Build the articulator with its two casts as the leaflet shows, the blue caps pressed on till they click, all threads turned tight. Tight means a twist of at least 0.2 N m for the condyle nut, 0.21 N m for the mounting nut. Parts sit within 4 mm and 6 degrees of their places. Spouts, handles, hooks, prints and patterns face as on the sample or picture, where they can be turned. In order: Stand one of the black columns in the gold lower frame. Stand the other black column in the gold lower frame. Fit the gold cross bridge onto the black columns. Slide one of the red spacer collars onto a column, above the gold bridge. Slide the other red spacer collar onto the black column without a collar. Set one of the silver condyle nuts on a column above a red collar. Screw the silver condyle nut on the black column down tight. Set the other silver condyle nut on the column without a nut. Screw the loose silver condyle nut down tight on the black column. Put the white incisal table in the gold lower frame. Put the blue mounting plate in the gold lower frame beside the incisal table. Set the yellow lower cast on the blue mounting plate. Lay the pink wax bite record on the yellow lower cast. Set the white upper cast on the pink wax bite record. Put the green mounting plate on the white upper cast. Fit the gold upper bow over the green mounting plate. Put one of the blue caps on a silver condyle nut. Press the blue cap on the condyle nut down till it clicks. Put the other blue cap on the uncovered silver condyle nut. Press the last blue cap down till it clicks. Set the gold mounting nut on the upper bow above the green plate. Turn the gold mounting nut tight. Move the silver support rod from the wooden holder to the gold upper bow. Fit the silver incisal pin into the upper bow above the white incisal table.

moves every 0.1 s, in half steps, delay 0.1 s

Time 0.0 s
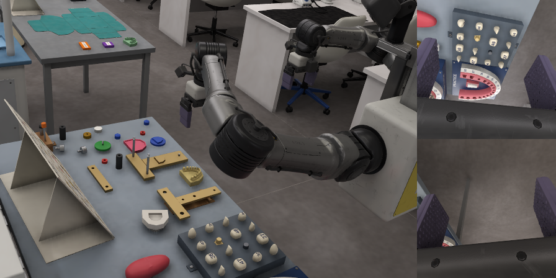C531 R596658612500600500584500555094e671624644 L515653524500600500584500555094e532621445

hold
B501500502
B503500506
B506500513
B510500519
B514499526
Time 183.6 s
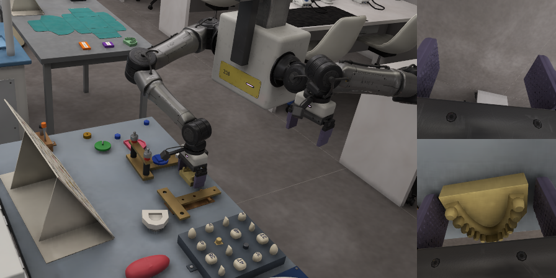C531 R515736571500600500446500584089e462664628 L586653520500600500432500574094e661621550

R500500500500500500460
R500500500500500500460
R500500500500500500490
R500500500500500500490
R500500500500500500490
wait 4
R498482502
R492466506
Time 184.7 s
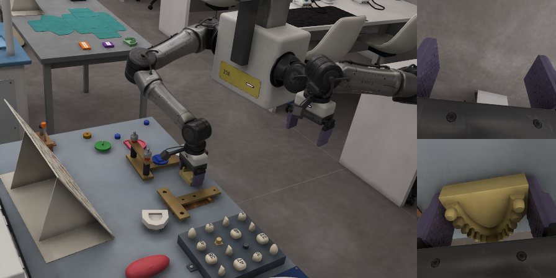C531 R515736571500600500446500584076e461664628 L586653520500600500432500574094e661621550

R468456517
R445458529500502500500
R423464540500504500500e439464555
R415470546e438468564
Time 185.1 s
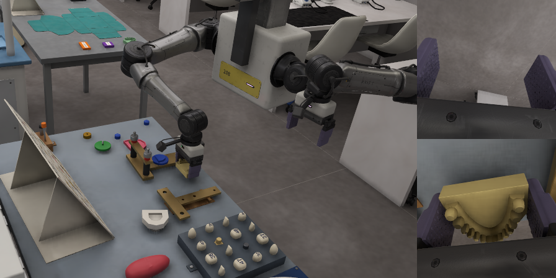C531 R509728574500600499446501584076e456659632 L586653520500600500432500574094e661621550

R413478546502504500500e442472565
R417486546e448484567
R435498536e461492553
R457508523500502500500
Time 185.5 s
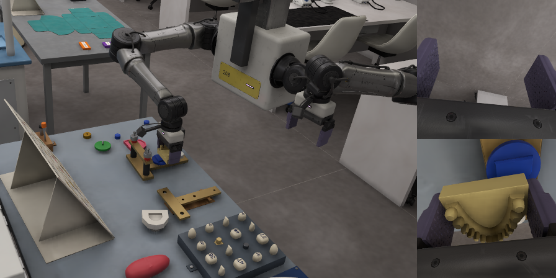C531 R492723584500600500449500586076e444654645 L586653520500600500432500574094e661621550

R480510510
hold
hold
R500512500
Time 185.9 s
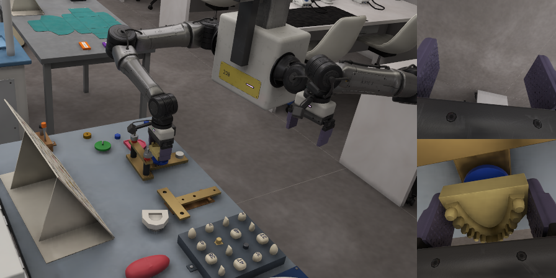C531 R486725587500600500449500586076e440654650 L586653520500600500432500574094e661621550

R500524500500500498500
R500530500
R500524500
hold
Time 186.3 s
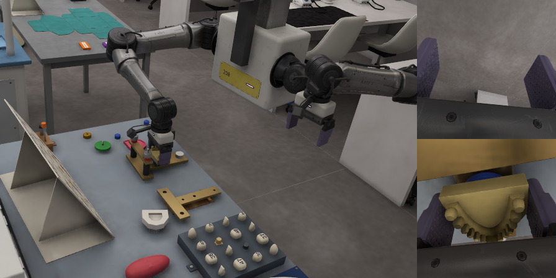C531 R486729587501600500449501586076e440656650 L586653520500600500432500574094e661621550

R500504500
hold
hold
R500504500500500500512
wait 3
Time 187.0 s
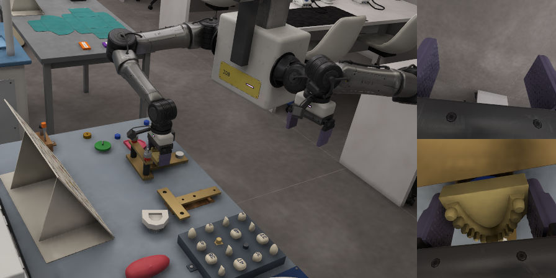C531 R486730587500600500449500586076e441657650 L586653520500600500432500574094e661621550

hold
hold
R500488500
R500466500
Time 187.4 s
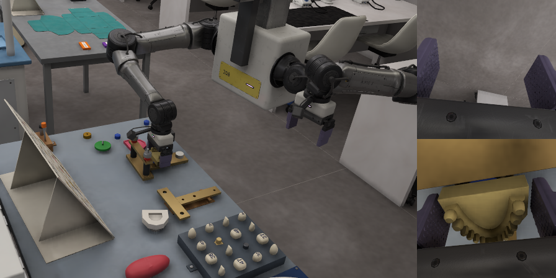C531 R486730587501600500449500586088e441657650 L586653520500600500432500574094e661621550

R498448500500500500506
R494440504
R484446518500498500500
R463456539500496500500
